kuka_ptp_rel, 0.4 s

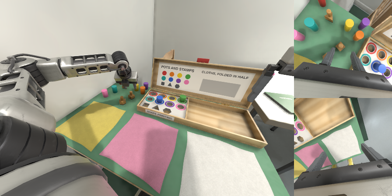R joints 123 27 -101 85 -61 97 -123, 452 -112 249, 0 0 -100, 0 -100 0, 110. L joints 110 79 -108 109 -113 76 65, 472 440 106, 43 26 -87, 52 -85 1, 50. Torso joints 233. Base. Head 36 36. Camera 111 51 402, 65 48 -59, 59 -81 0

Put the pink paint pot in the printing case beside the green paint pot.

L: PTP_REL {A1 -0.70, A2 7.81, A3 2.09, A4 -3.49, A5 -1.20, A6 1.09, A7 -3.79}
L: GRIP(52.9)
